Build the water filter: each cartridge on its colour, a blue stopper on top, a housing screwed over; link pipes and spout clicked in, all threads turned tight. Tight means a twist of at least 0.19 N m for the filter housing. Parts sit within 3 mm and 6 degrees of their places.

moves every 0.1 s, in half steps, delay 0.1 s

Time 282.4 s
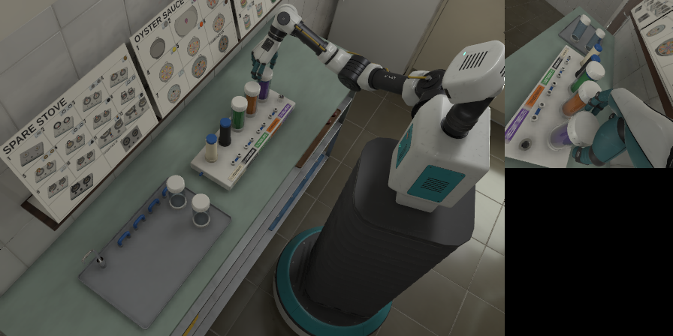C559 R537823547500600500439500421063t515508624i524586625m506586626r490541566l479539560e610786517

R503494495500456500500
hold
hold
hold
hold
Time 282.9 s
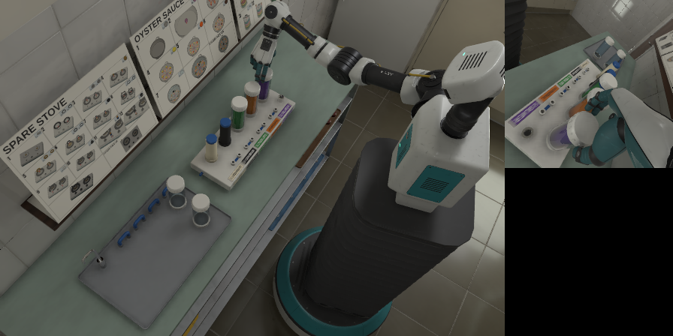C559 R537822547500600500461500408063t515508624i524586625m506586626r490541566l479539560e599776515

R501496496500500500500
R503498495
hold
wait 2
Rt500506500i499494500m500494500
Rt500512500i499488500m500488500
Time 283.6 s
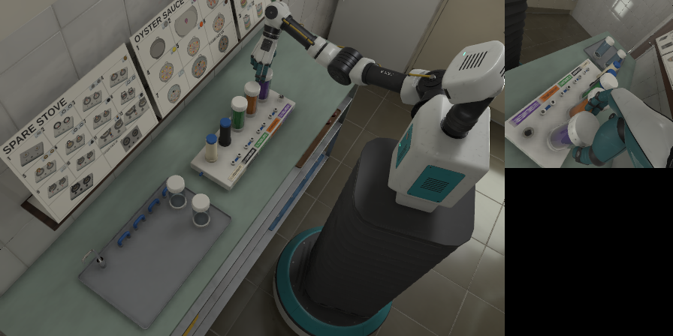C559 R537823547500600500461500408063t515508624i524586625m506586626r490541566l479539560e599776515

Ri500488500m500488500
Rt501500500i500501500m500501500
Rt501505500i499500500m500501499r500500499l500500499
Rt501511498i499498499m500499498r500500497l501500497
R504496497500504500500t501513498i499495499m500496498
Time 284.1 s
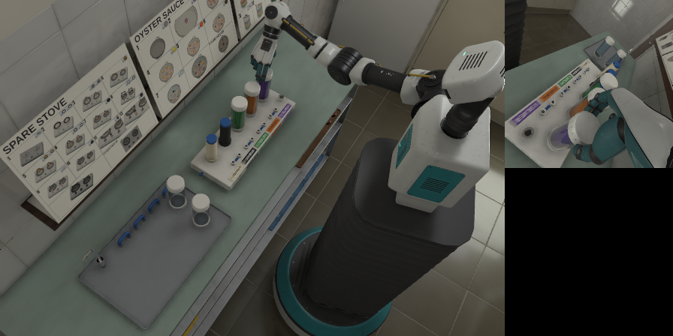C559 R537823547500600500461500408054t515512625i523581626m506581625r490541565l478539559e599776515

R501496496500528500500t501514498i500492499m500493499r500500497
R501494496502552500500r500500497l500500498
R503494495502568500500l500500498
R503496495500584500500r500500497l500500498
R503496495500600502500r500500497l501501498
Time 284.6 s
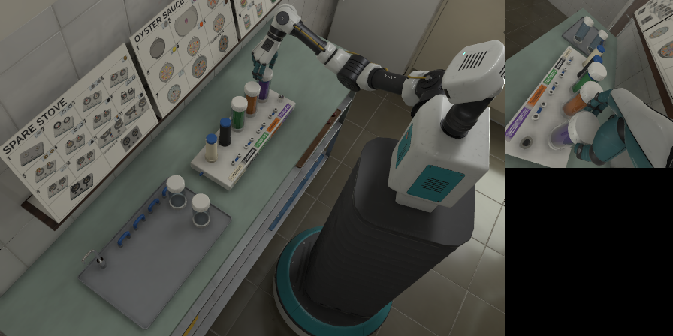C559 R537823547500600501431501428051t514514624i524580625m506580625r490540561l479540555e609785517

R503496495500608502500
R501496496500610500500r500501497l500501498
R501496496500610500500
R501496496500610500500
R501496496502610500500t504513499r499501499l500501498
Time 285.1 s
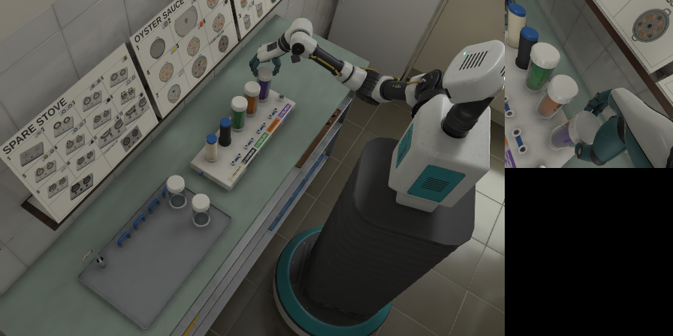C559 R537823547500600500401500511051t513514624i524580625m506580625r490541557l479541552e628799513

R500496498502612500500
R502496498502612498500
R501496496502612498500r500501499
R501496496502612498500
R499496496502610498500
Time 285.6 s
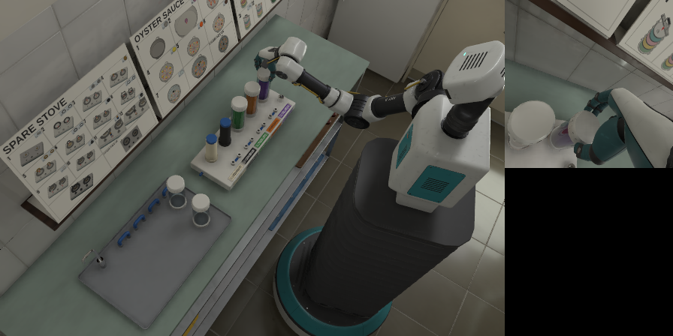C559 R537823547499600500450500587051t515514624i524580625m506580625r490542556l478542551e617808494

R499496496500610498500
R501496496499612496500
R502496498499612496500
R499496496499606496500
R501494496502574498500
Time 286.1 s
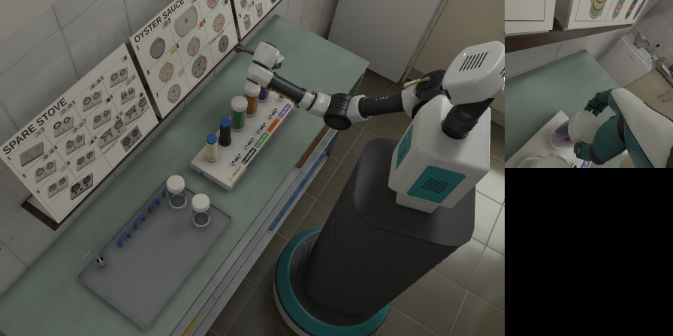C559 R537823547499600499540501591052t515513624i524580625m506580625r490543556l478542551e597798486

R501494496502534498500
R501494496500508498500
hold
hold
Rt501507500i499496500m500496500
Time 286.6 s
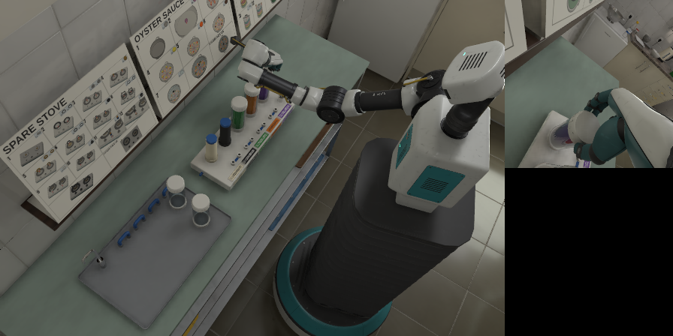C559 R537823547500600500561500579052t515514624i524580625m506580625r490543556l478542551e590791486

Rt500501500i500499500m500499500
Rt500498500i500502500m500502500
R502496498t500496500i500504500m500504500
Rt500494500i500505500m500505500r500499502l500499501
Ri500504500r500499504l500499503
Rt500498500i500502500l501498506
Rr500499506
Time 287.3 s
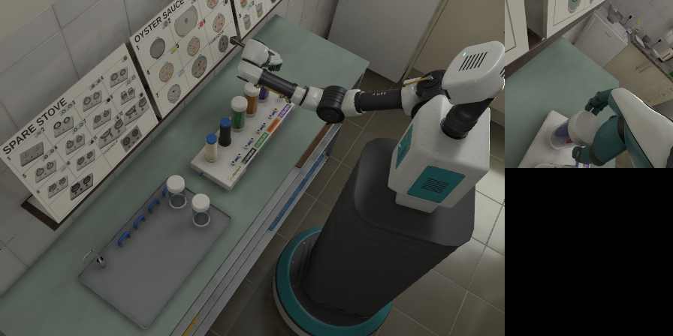C559 R537823547500600500561500579064t515507625i524586625m506585626r490541558l478541552e589791487

R502496498500482500500l500499502
R502496498500442500500r500500504l500500502
R504498497500408500500r500500502l500500502
R506498497500392502500r500500502
R503496495500390502500l500500502
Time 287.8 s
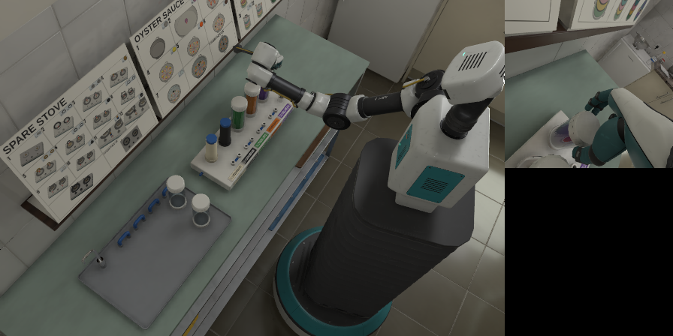C559 R537823547501600499522500598063t515508625i524586625m506586626r490541564l478539558e596798486

R502496498500390500500r500500502
R500496498500390500500
R500496498500390502500l501500501
R501496496500390502500
R501496496500390500500
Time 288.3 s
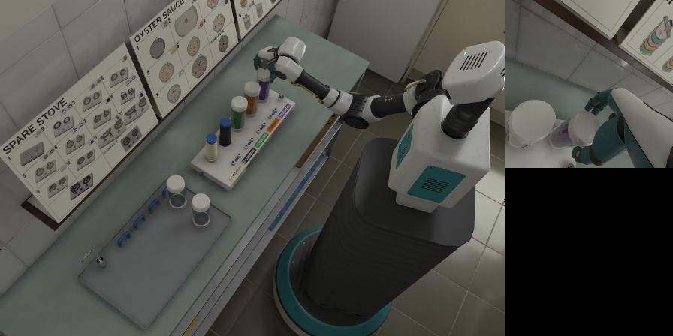C559 R537823547501600500434500575063t515508625i524586625m506586626r490541566l479539559e616808494

R502496498498390500500
R502496498498390500500
R502496498498390500500
R500496498496392501500
R500496500496390501500
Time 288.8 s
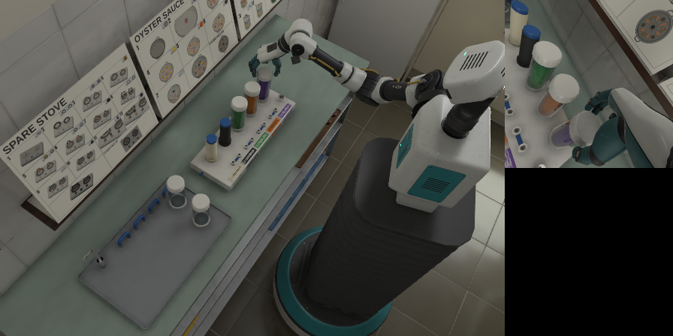C559 R537823547501600502400501491063t515508625i524586625m506586626r490541566l479539560e627800513

R500496500496390501500
R502494500498396500500
R501494496498410500500
R501494496500422500500
R501494496500438500500
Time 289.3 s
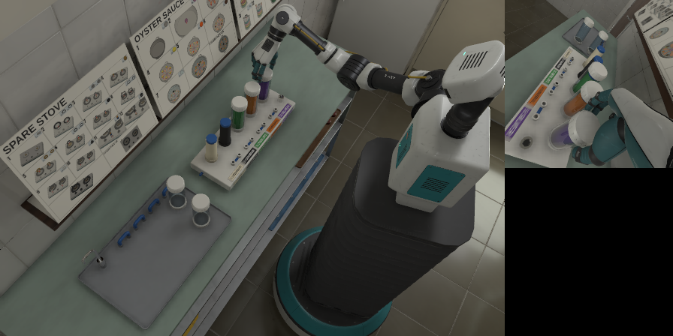C559 R537823547500600500442500419063t515508625i524586625m506586626r490541566l479539560e609785517

R503494495500464500500
hold
hold
hold
Rt500503500i500496500m500496500
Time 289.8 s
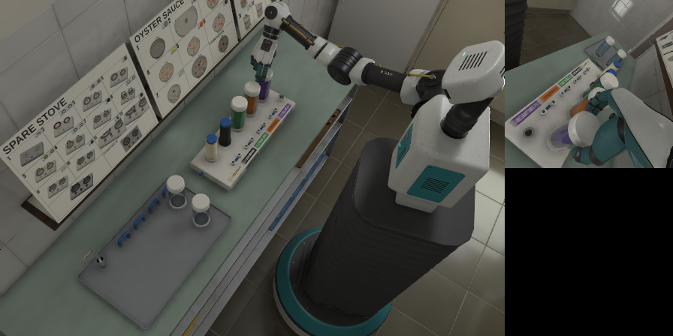C559 R537823547500600500461500408063t515508625i524586625m506586626r490541566l479539560e599776515

Rt500511500i500488500m500488500
Ri500488500m500488500
R501494496t500511500i500493500m500494500
Rt500503500i499500500m500498499
Rt500508499i499498499m500497498r500500498l500500498
Rt500513498i499495499m500494498r500500497
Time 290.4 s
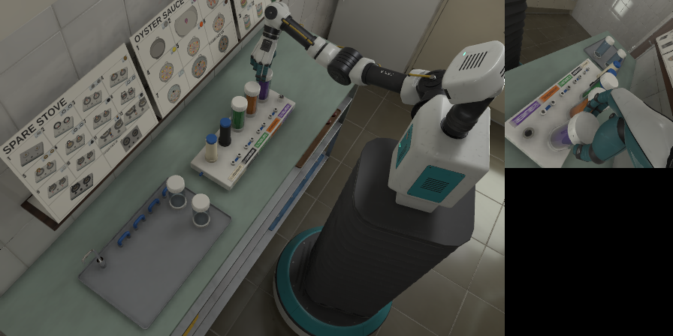C559 R537823547500600500461500408053t515512625i524579626m506579626r490541566l479539560e599776515

R502496498500522502500i499494499m500493498l501500497
R502496498502548502500t500513498i499492499m500491498r500500497
R504496497500566500500r500500497l501500498
R504496497500582500500l500500498
R502496498500596500500r500500497l500500498
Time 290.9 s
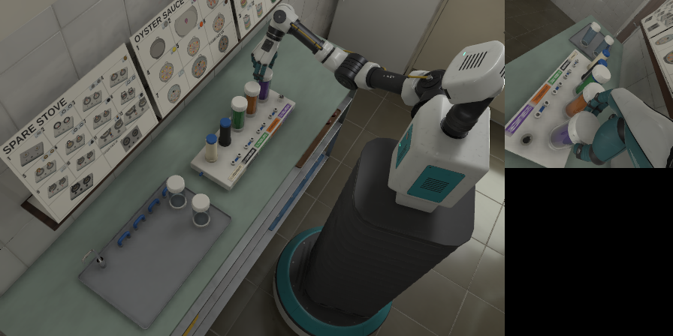C559 R537823547500600501438500421052t515513624i524579625m506579625r490541562l479539556e609785517

R501496496500606500500
R501496496500610502500t501513499r500500497l500501498
R502496498500612502500
R502496498502612500500
R501496496502612500500t502514499r500501498l500501498
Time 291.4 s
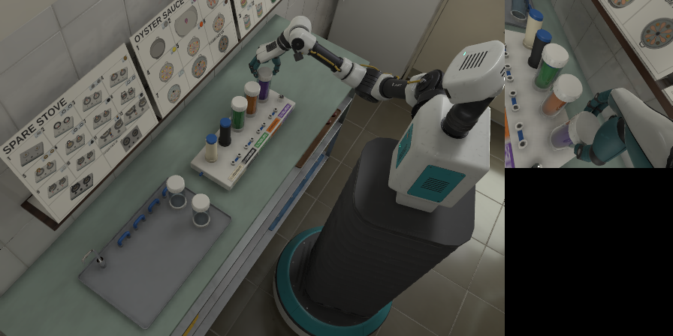C559 R537823547500600500400500497051t514513624i524579625m506579625r490541559l479540553e628799514

R501496496502610500500
R504496497500610500500
R504496497500610498500r499501499l500501499
R501496496502610498500
R501496496501612496500
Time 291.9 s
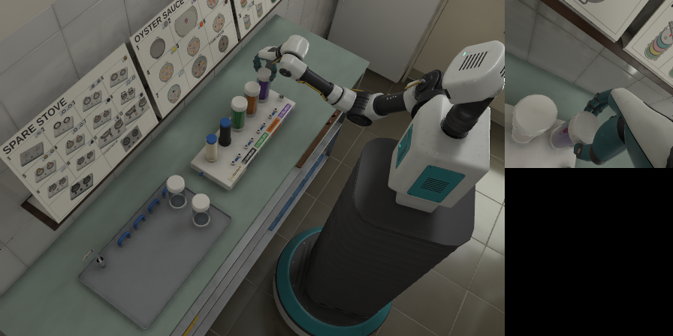C559 R537823547499600499439500579051t515513625i524579625m506579625r490542557l478541551e618808495

R501496496501612496500
R501496496502610498500
R501496496502610498500
R503496495500610498500
R503494495500580498500
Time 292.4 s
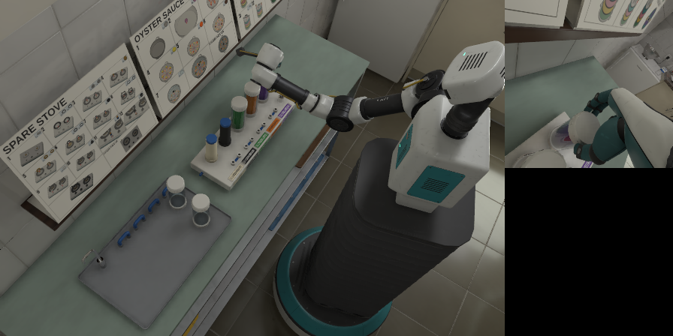C559 R537823547499600500529500596051t515513625i524579625m506579625r490542556l478542551e597799486

R503494495500540498500
hold
hold
Rt501512499i499494500m500493499r500501499
Rt500506500i500497500m500497500
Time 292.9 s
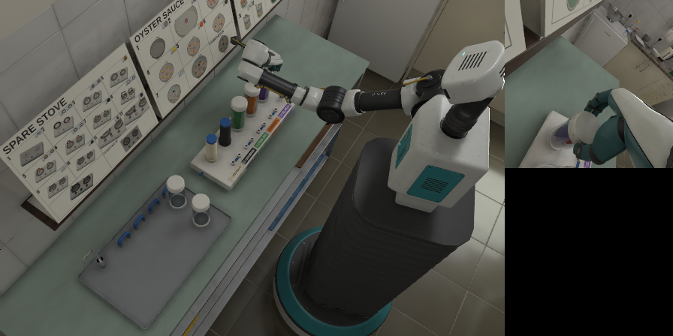C559 R537823547500600500561500579052t516513625i524579625m506579625r490542556l478542551e590791487

Rt499500500i500501500m500501500r500499500
Rt499497500i500502500m500503500r500499501
R501496496t499495500i500504500m500504500
Rt499495500i500505500m500506500r500500503l500499501
Rt500497500m500504500r500499504l501498505
Rr500499507l500498504
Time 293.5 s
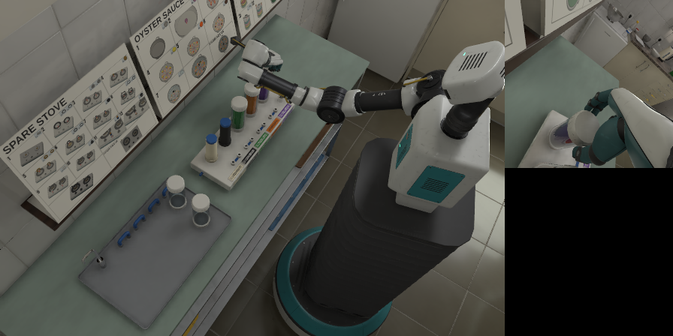C559 R537823547500600500561500579062t515507625i524584625m506585626r490541558l478541551e590791486

R502496498500498500500l501498504
R500496498500468500500t500501500r500500504l500499504
R502496498500428500500r500500502l501499504
R504498497500398500500r500500502l500500503
R504496497500388502500
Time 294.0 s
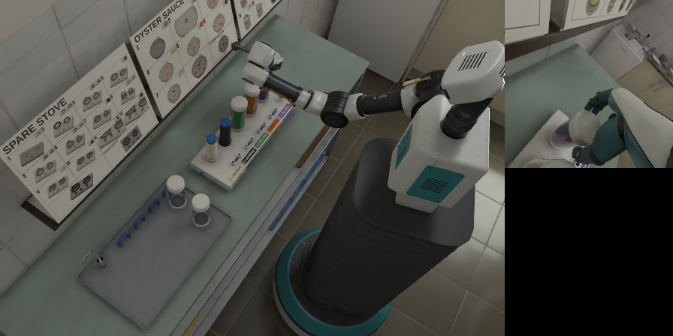C559 R537823547501600499534500594063t515508625i524586625m506586626r490540565l479539558e594796486

R502496498500386502500
R502496498502386500500
R502496498502386500500
R502496498500386500500
R502496498498386502500
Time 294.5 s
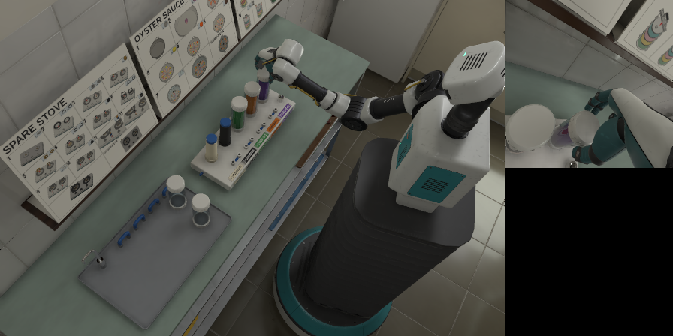C559 R537823547501600501441500581063t515508625i524586625m506586626r490540566l478539559e614808492

R502496498498386502500
R502496498498386500500
R502496498498388500500
R500496498496390501500
R500496498496390501500
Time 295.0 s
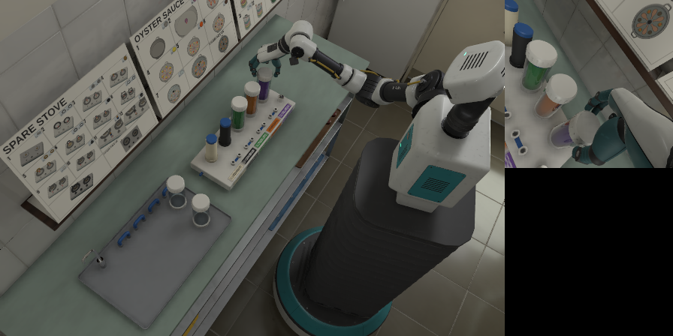C559 R537823547501600502400501498063t515508625i524586625m506586626r490540566l478539559e628801512

R500494498498392500500
R500496498498394500500
R500494498498406500500
R501494496498422500500
R503494495500438500500
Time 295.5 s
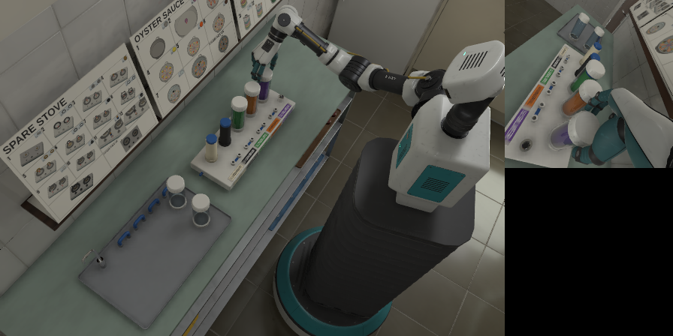C559 R537823547500600500437500422063t515508625i524586625m506586626r490540566l478539559e611786517

R504496497500446500500
R502494498500452500500
R503494495500470500500
hold
hold
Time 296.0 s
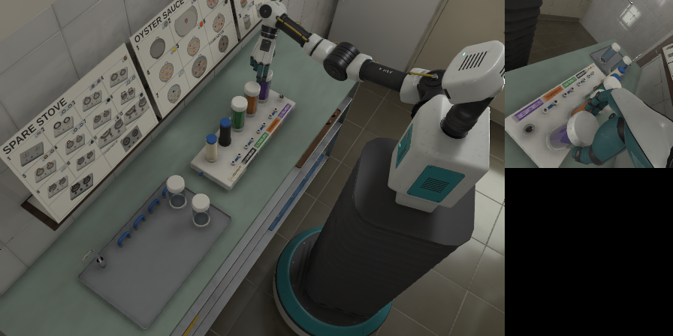C559 R537823547500600499471499404063t515508625i524586625m506586626r490540566l478539559e594770515

hold
hold
Rt500499499i499499500m500498499
Rt500510499i499488500m500488499
Rt500511500m500488500
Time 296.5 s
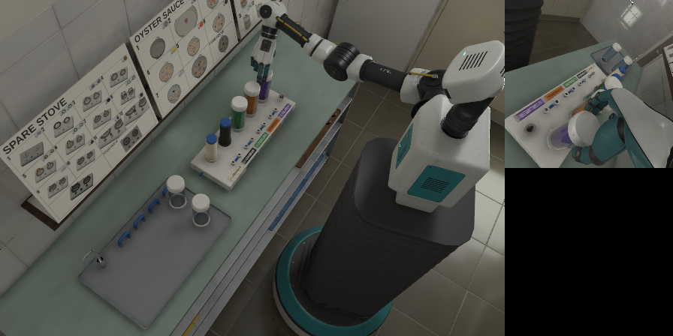C559 R537823547500600500471500404062t515508624i524585625m506585625r490540566l478539559e595770514

Rt500512500i500489500m500489500
Rt500504500i500501500m500500499
Rt500513498i499497499m500497498r500500497l501500498
Rt501521497i499493499m500493498
R504496497502512500500i499491499m500491498r500500497l501501497
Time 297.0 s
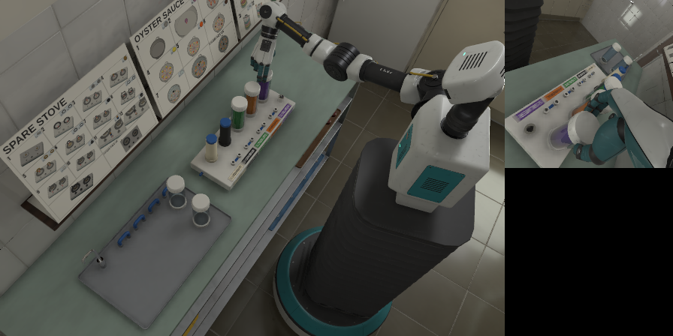C559 R537823547500600500471500404052t515513624i523580625m506580625r490541564l479539558e595770514

R501496496502532500500t501521497i499488499m500488498r500500497l501501497
R503496495500546500500
R503496495500552502500r500500497l500500498
R504496497500560500500r500500497l500500498
R501496496500578500500
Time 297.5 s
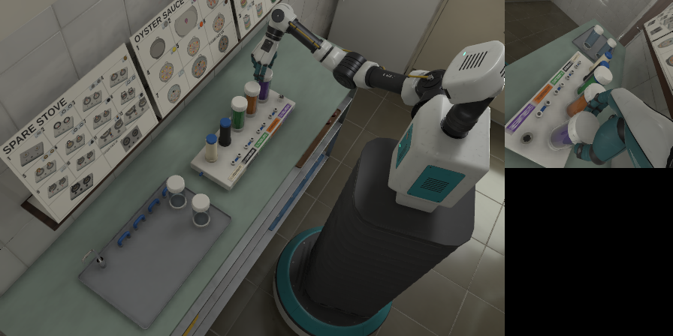C559 R537823547500600501442500418051t514513624i524579626m507580625r490540560l479540555e605782516

R502496498500594500500t503521496r500501497l500501498
R503496495500604502500
R503498495500608500500
R501498496500608500500m499489497r500501499l500501499
R501498496500610500500
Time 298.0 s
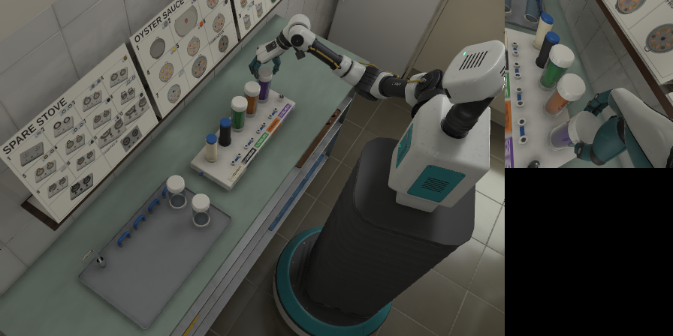C559 R537823547500600500401500487051t514514624i524579626m507580625r490541557l479541552e626796516

R501496496502612500500
R501496496502610498500i499489498r499501499l500500499
R501496496502610498500
R502496498500610498500
R501496496502612498500
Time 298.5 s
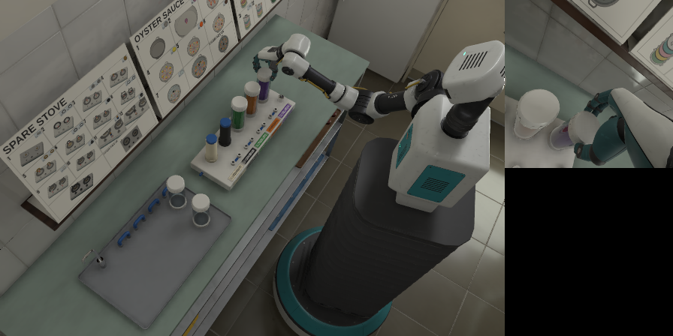C559 R537824547499600500431500573051t515514624i524579625m506580625r490543556l478542551e622807499

R501496496501612496500
R501496496501610496500
R501496496500610498500
R501496496500612498500t506521497
R503496495500600498500
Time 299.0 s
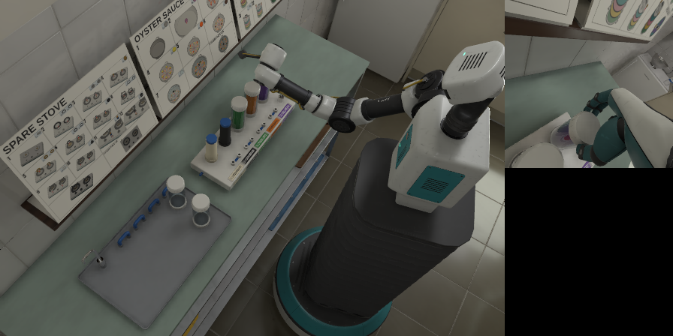C559 R537824547499600500518500598050t510514624i525579625m506580625r490543556l478542551e602803486

R503494495500564498500t513521498
Rt517520498m499488498
R499494496500506498500t519520498i496489499
Rt520520497
hold
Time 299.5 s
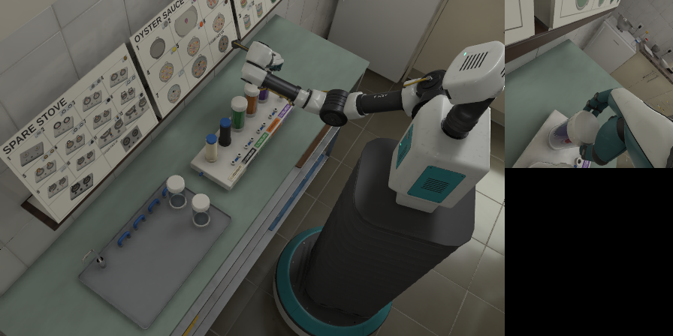C559 R538824547501600500551500586048t506515624i525579625m506578625r490543556l478542551e592794486

Rt514519498m500491498
Rt508508500i499495499m500496499
Rt500499500i501500500m500501500
Rt500497500i501502500m500503500
Rt500495500i501504500m500505500
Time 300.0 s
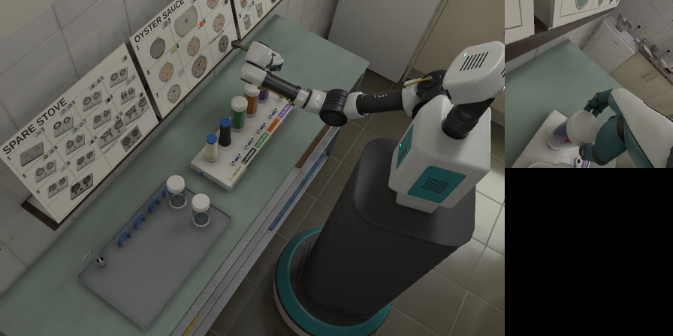C559 R538824547501600500552500585051t505514624i525581626m506579625r490543556l478542551e592794486

Rt504491500i500509500m500509500r500498502l500499501
Rt506492501i499508500m500509500r501497504l501498505
Rt507496501i499503500m500505500r500498506l500499504
Ri499499500m500501500l501499503
R502486498500496500500t503501500m500498500r500500503l500500502
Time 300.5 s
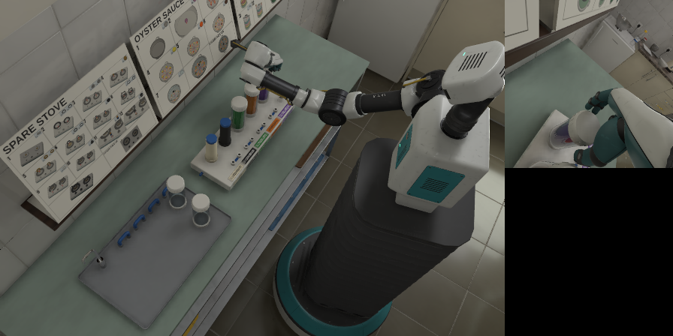C559 R537824547501600500552500585069t512505624i525589626m506589625r490540561l478540555e592793486

R499472496500490500500t502501500r500500502
R497462492500478502500m500499500r500500502l500500502
R496460487500468502500t501500500r500500502
R493464483500460500500r500500502l501500502
R491468481500458500500r500500502
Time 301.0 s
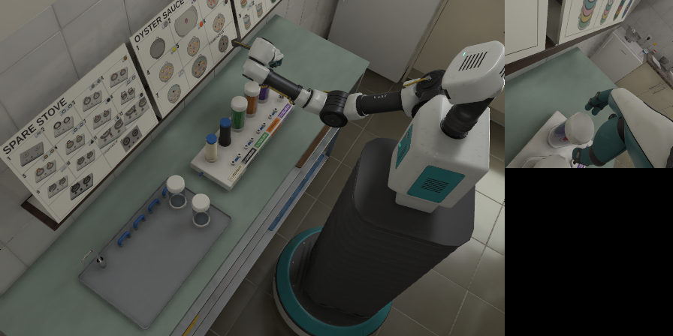C559 R536817546500600500538500593066t514506625i524588626m506587625r490540564l478540557e593795485

R488474478500458500500
R483478474500460500500l500500501
R479482469500460500500
R476486468500460500500
R476488464500458500500
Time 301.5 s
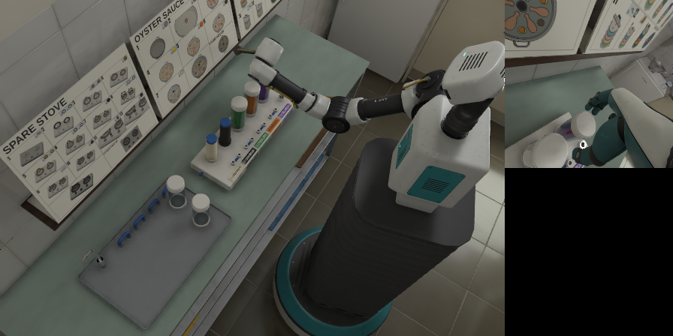C559 R532812540501600499503500600066t515506624i524588626m506587625r490540566l478540559e595798482

R473490462500458502500
R471492458500458502500
R471494458500460500500
R470494456500460500500
R470496456500460500500
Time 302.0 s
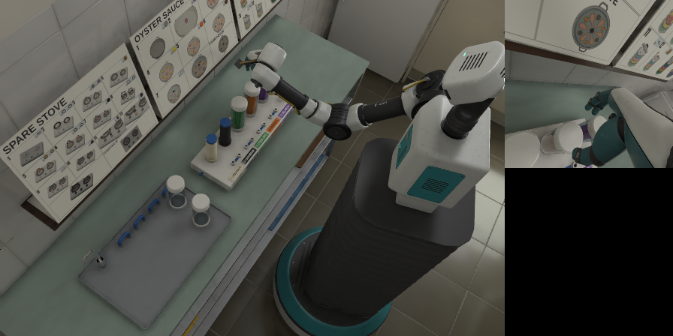C559 R525811531501600500468501595066t515506624i524588626m506587625r490540566l478540559e595800477

R474498456500460502500
R476498455500460502500
R480500453500458502500
R481502450500458500500
R486504452500460500500
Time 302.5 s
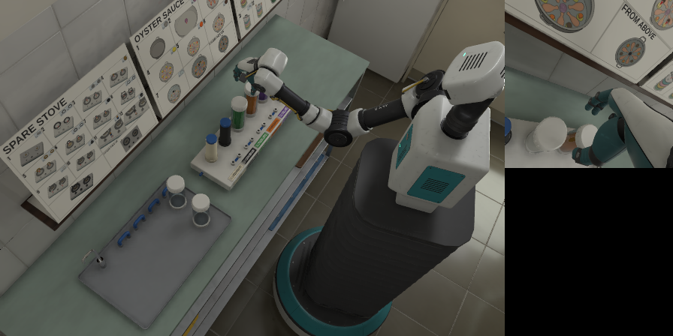C559 R518811520500600500437500578066t515506624i524588626m506587625r490540566l478540559e596802471

R485504450500460500500
R489506449500460500500
R492506451500458500500
R494508450498458500500
R493508448498458500500
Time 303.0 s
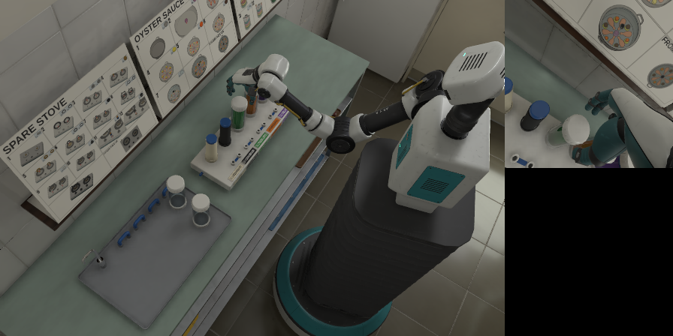C559 R515813509501600501414500551066t515506624i524588626m506587625r490540566l478540559e597804466

R495508448500460500500
R495508448500460502500
R495508448500460502500
R496508450498458500500
R494506454500458500500
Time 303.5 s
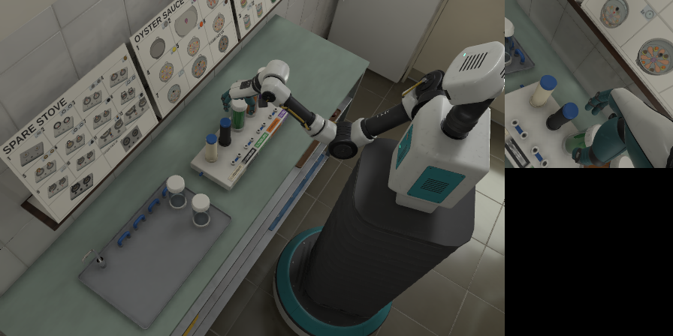C559 R513816496500600501402500518066t515506624i524588626m506587625r490540566l478540559e599805462

R493504459500460500500
R492502463500464500500
R493500471498470500500
R497496480498480500500
hold
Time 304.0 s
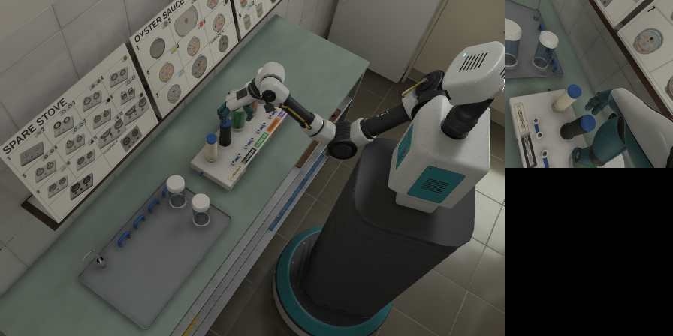C559 R511818488500600500401500487066t515506624i524588626m506587625r490540566l478540559e598805461

R501496496
hold
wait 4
R500498500
hold
hold
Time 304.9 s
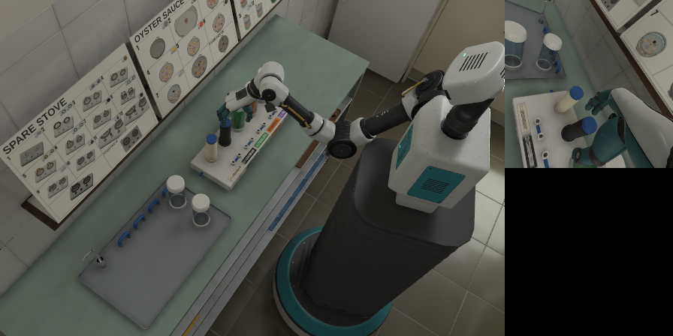C559 R511818487500600500401500485066t515506624i524588626m506587625r490540566l478540559e598804462

hold
B500502502
B502511510
B504525523
R498496488 B505540536
B506553547
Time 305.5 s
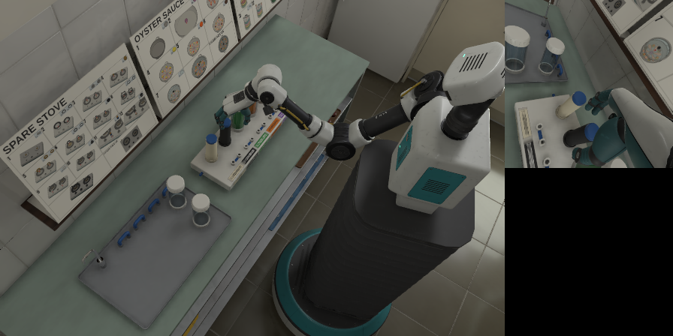C559 R508818481500600499402500483066t515506624i524587626m506587625r490540566l478540559e594804456

B507559552
B507559553
B506552548
B505541538
B504526525
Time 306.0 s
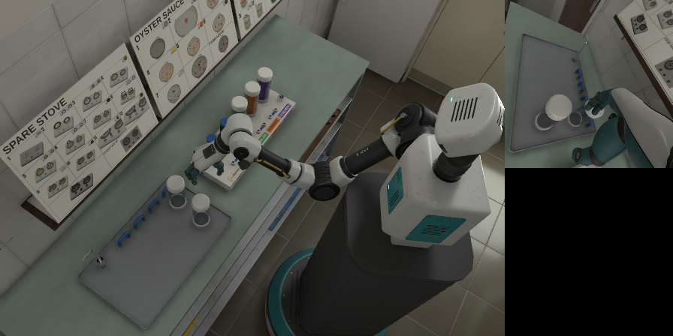C559 R487818427500600501406501465066t515506624i524587626m506587625r490540566l478540559e578804421

B502512512
hold
hold
hold
hold
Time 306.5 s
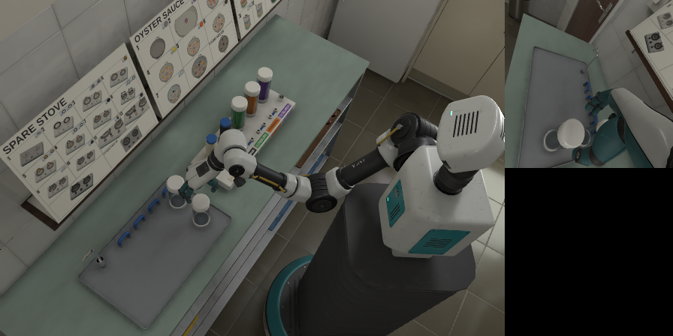C559 R485818416500600500408500461066t515506624i524587626m506587625r490540566l478540559e575805413

hold
hold
hold
hold
hold
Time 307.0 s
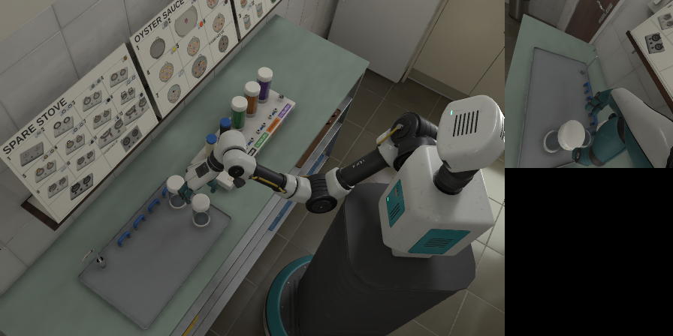C559 R485818415500600500408500461066t515506624i524587626m506587625r490540566l478540559e575804412

hold
R502516498
R500536500
R502550500
R500548500
